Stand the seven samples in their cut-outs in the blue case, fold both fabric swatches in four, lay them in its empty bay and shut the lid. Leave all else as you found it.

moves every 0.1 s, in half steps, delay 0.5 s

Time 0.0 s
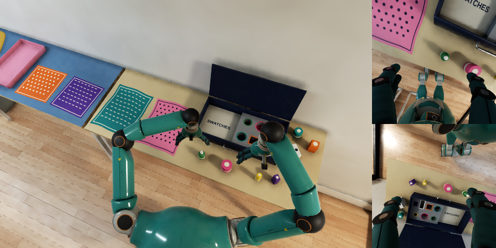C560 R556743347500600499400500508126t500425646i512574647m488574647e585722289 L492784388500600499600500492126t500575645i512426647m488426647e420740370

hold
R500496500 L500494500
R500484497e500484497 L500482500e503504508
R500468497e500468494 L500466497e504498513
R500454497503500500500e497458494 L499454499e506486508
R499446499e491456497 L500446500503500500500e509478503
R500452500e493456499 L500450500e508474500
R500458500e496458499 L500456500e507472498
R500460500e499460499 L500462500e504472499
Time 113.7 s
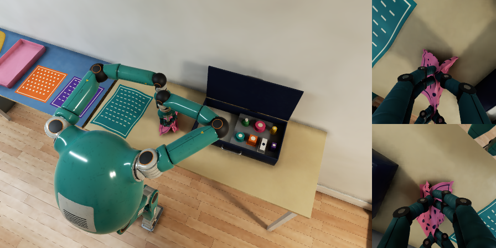C560 R460804427500600500404500473000t500492645i512505646m488503648e520742385 L453806454500600500596500526000t500510646i512497647m488496647e379742464

R512480481500462500500 L485478461497462500500
R511478483500464500500 L485480458497462500500
R511478483499464499500 L486478456500462500500e497468489
R511480486499462499500e501488479 L488480458500462500500e501468487
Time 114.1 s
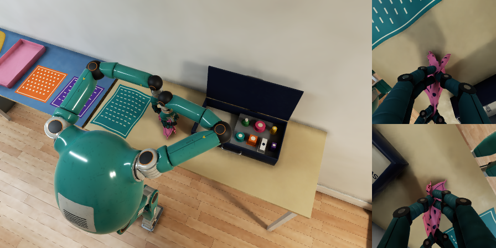C560 R463799422500600500417500444000t500492645i512504646m488503648e523740376 L448800444500600500583500556000t500509646i512497647m488496647e376735464

R510484490500462500500 L489484462499464501500e503472486
R508490494500466500500 L491490466499466501500e507480487
R508502497500470500500 L495502473500470500500
R510520507500478500500 L503520489500478500500
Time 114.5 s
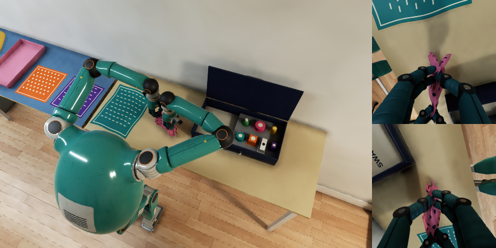C560 R465795418500600500434500425000t500492645i512504646m488503648e524739372 L445796437500600500566500575000t500509646i512497647m488496647e375732463

R513546521 L507546513
R519564541496498501500 L518564539496498501500
R525566563492500503500 L527568565490500504500
R531564580486500506500 L531566580485500505500
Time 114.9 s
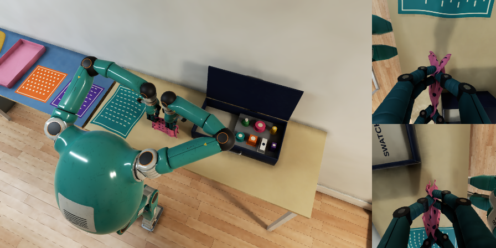C560 R467792416500600500456500410000t500492645i512504646m488503648e524737368 L443793429500600500544500590000t500509646i512497646m488496647e376725460

R534564586482500507500 L531562586480500506500
R533560581479500507500 L531558583480500509500
R528552572480502506500i500485492e474530564 L530554573482500507500
R525544560483502506500 L525546560483500506500
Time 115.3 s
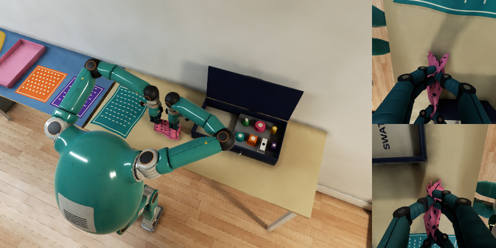C560 R472804425498600497463496407000t500492645i512504646m488503648e524744373 L447805435498600497538504593000t500509646i512497646m488496647e379734462

R521536551487500504500 L521538551487500504500
R513528535492500503500t500519490i500487493m500483491 L513528535492500503500t500481490i500514493m500514493
R506516517t500507495i500498497m500496496 L506516517t500493495i500502497m500502497
R501508504t500491500i500513500m500513499 L501508504500500500500t500508499i500487500m500487500
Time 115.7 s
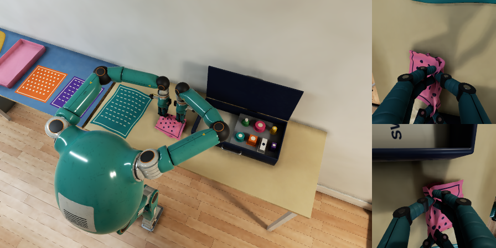C560 R478815440493598483464481409000t500492645i512504646m488503648e521752384 L453817450492598483537518591000t500509645i512497647m488496647e382746463

Rt500484500i500518500m500519499 Lt500515500i500481500m500481500
Rt500481501i500519501m500520500 Lt500517501i500480500m500480500
Rt500488501i500511501m500513500 Lt500511501i500487500m500488500
R500486500506500497500t500497500i500504500m500504500 L500486500507500498500t500504500i500495500m500495500
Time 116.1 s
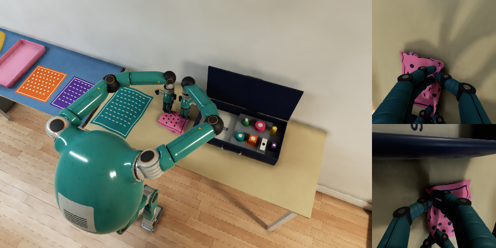C560 R481823449489596474464472411000t500492645i512505646m488504648e516757396 L457824460489596474536528589000t500509645i512496647m488496647e391757458

R499462499518500493500t500495500i500505500m500506500 L500462497518502493500t500505500i500494500m500495500
R494444497530500490500i500505500 L494444497528502488500
R484442496532500487500 L486442497532500487500
R470454499527502490500m500502500 L465452502525500488500
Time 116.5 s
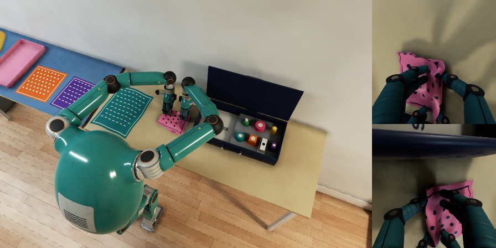C560 R481823449489596475464472411027t500477645i512521646m488521647e516758396 L457825460489596474536528589027t500523645i512479646m488479646e391757458

R448468505 L431468511511502494500
R428480508503502500500 L407482519503502500500
R415490510 L396490522499502501500
R414494509500502500500 L394494520499504501500
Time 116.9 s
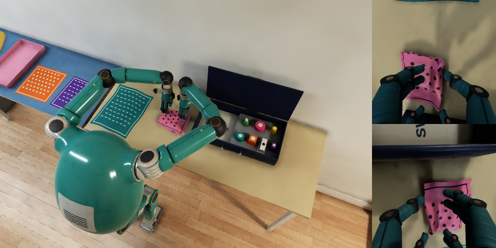C560 R481815449496599490463489408038t500472645i512527647m488527647e518753391 L456816460495599490538512592038t500528645i512473646m488473646e386749461

R414494509499504501500e460492553 L393496519e397482517
R414494509 L393494522
R414494509500502500500 L393492522499502501500
R412494510500502500500 L393494522
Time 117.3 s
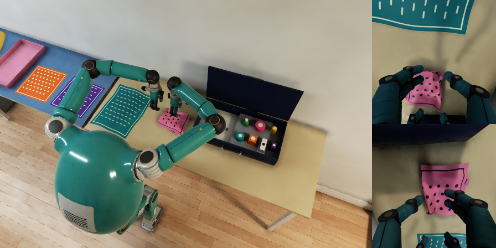C560 R466808451499600499461499408040t500471645i512528647m488528647e515749395 L437810464499600498539502592040t500529645i512472646m488472646e364738470

R412494510500502500500 L393496522499502501500
R414494509500502500500 L394494520500504500500
R414494509 L394494520e395494474
R414496509500502500500 L394494520e402494466
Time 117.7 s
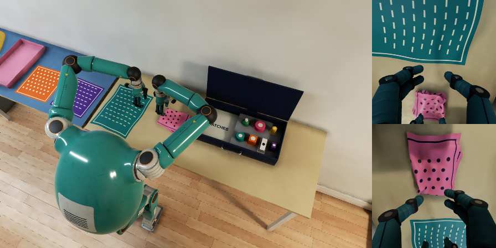C560 R450807453499600498459498409040t500471645i512528647m488528647e509748404 L417809468499600498541502591040t500529645i512472646m488472646e347735473

R414494509 L394494523499502501500e404498461
R418496507501502501500 L399496522
R425496506501502501500 L407496519500502503500
R443496504 L431496514
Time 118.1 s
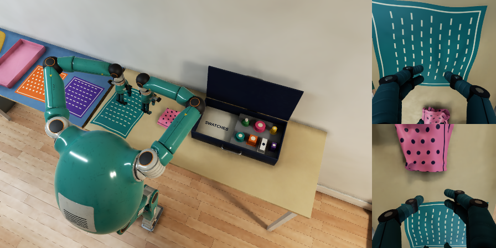C560 R428806455499600498458498409040t500471645i512528647m488528647e493748418 L391807473500600498543502590040t500529645i512472646m488472646e317735470

R472496503 L466498506
R494500500 L493500502500500500500
L501500501
hold
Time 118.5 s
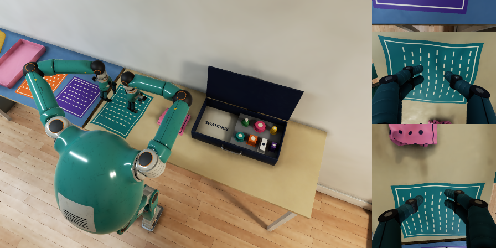C560 R412805457499600498456498410040t500471645i512528647m488528647e481747425 L371806478500600498544502590040t500529645i512472646m488472646e301735463

hold
R500524500500502500500 L500524500
R501550499 L500548500
R501564499 L499564499
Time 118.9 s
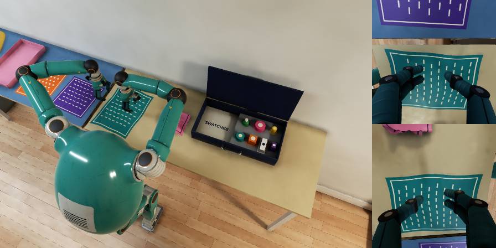C560 R407804457499600499456498410040t500471645i512528647m488528647e475747427 L364806479499600498544502590040t500529645i512472646m488472646e294735459

R501564499 L499566499500502500500
R500556497 L499556499
R500542497 L500540500e507508507
R500534500 L500534500
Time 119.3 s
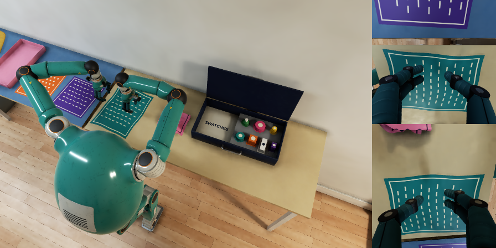C560 R407808457499600499455498410040t500471645i512528647m488528647e475748427 L364809479499600498544502590040t500529645i512472646m488472646e294736459

R500530500t500504500i500496500m500496500 L500530500t500496500i500503500m500503500
R500520500t500505500i500495500m500495500 L500522500t500495500i500504500m500504500
R500512500t500505500i500495500m500495500 L500510500
Rt500505500i500495500m500495500 L499506499t500496500i500504500m500504500
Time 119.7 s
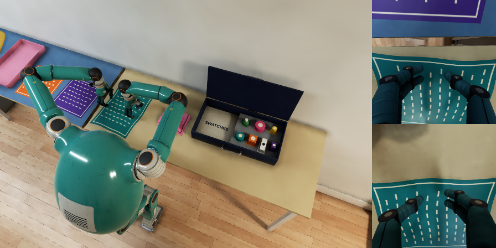C560 R407821457499600498455498411040t500471645i512528647m488528647e475755428 L364822479499600498545503589040t500529645i512472646m488472646e295741461

Rt500505500i500495500m500495500 Lt500496500i500504500m500504500
Rt500505500i500495500m500495500 Lt500496500
Rt500505500i500495500m500495500 Lt500496500i500504500m500504500
Rt500504500i500495500m500495500 Lt500496501i500504501m500504501
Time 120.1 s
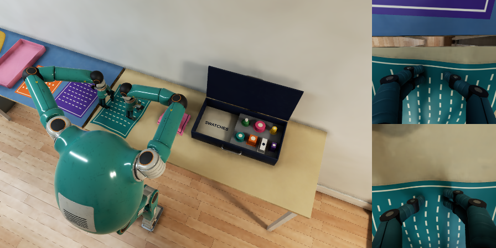C560 R407826457499600499455499411033t500474645i512525647m488525647e475759428 L364827479499600498545502589034t500526645i512474646m488475646e296742462

Rt500504500i500496500m500495500 Lt500496501
Rt500504500i500496500m500495500 Lt500496500i500504500m500504500
Rt500504500i500496500m500495500 Lt500495500i500505500m500505500
Rt500504500i500496500m500496500 Lt500495500i500505500m500505500
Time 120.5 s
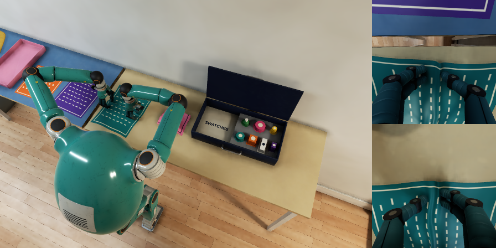C560 R407826457499600499455499411023t500479645i512520646m488520646e475759428 L364827479499600499545502589027t500522645i512478646m488479646e296742462

Rt500504500i500496500m500496500 Li500504500m500505500
Rt500504500i500496500m500496500 Lt500496500i500504500m500505500
Ri500496500m500496500 Lt500496500i500504500m500505500
Rt500503501i500496501m500496501 Lt500496500i500504500m500505500
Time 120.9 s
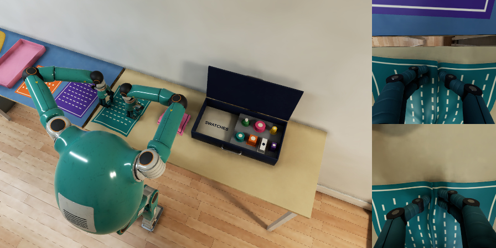C560 R407826457499600499455499411013t500484645i512515646m488514646e475759428 L364827479499600498545502589018t500517645i512482646m488483647e296742462

Rt500503501i500496501m500496501 Lt500496500i500504500m500504500
Rt500504500i500496500m500495500 Lt500497501i500504501m500504501
Rt500505500i500495500m500494500 Lt500497501i500504501m500504501
Rt500501499i500494499m500493499 Lt500496500i500504500m500505500
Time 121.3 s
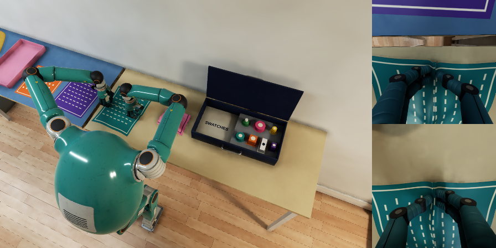C560 R407826457499600499455499410003t500489645i512510646m488509646e475759428 L364827479499600498545502589006t500511645i512487646m488489646e296742462

Rm500498499 Lt500495500i500506500m500506500
Rt500507497i500495498m500494497 Lt500499499i500506499m500506499
Rt500516493i500490495m500489494 Li500507499m500502499
Rt500523489i500485492m500483492 Lt500493497i500505498m500506497
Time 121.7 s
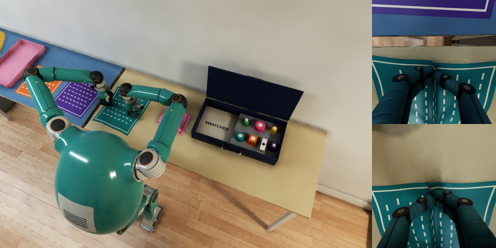C560 R407826457499600499455499410000t500490646i512507647m488506647e475759428 L364827479499600498545502589000t500508646i512491647m488493647e296742462

Rt500524487i500483491m500482491 Lt500484493i500510495m500512494
R501490499 L499492501t500477489i500516492m500517492
R501462499t500523488 L497464500500500500500t500476487i500517491m500519490
R503432497 L499434496
R505416489501500499500e506444494 L500416489503500500500
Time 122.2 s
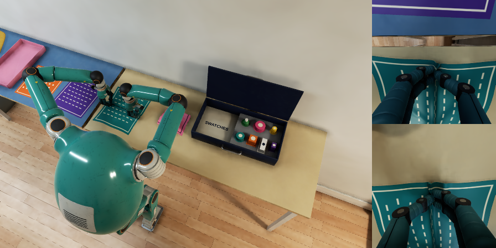C560 R407826457499600499455499411000t500490646i512504647m488505647e475759428 L364827478499600498545502589000t500509646i512494647m488495648e296742462

R510412479501496499500 L501412476503496500500
R514416471501490499500 L503416456500488500500e487466479
R519424463500484500500 L505422441499484501500
R523430456499482499500 L507428429499482501500
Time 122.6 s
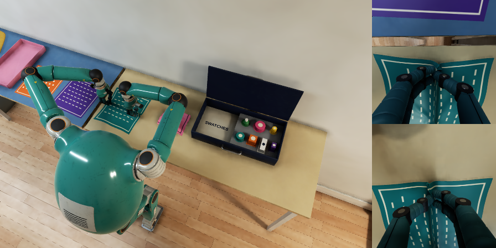C560 R407820457499600499455498410000t500492646i512504647m488504647e475757428 L364822479499600498545502589000t500506646i512495647m488495647e295741462

R523434450499484499500 L507432423499482501500
R522434449499484499500 L508434422500482500500
R523444456499484499500 L509444428499482501500
R522464468499484499500 L510462440499484501500
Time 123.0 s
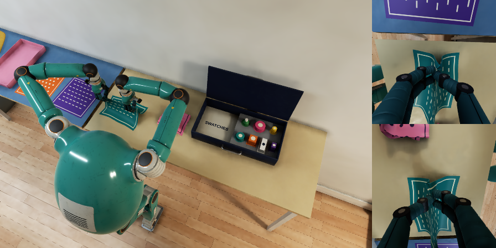C560 R409802452500600501460500408000t500492646i512504647m488504647e478746426 L365803472500600500540500592000t500506646i512495646m488495647e292735457

R520498491499488499500 L511496472499488501500
R516536521 L510536513
R514560549497498500500 L509558545496498501500e514516517
R515562568493500502500 L511560563492500503500
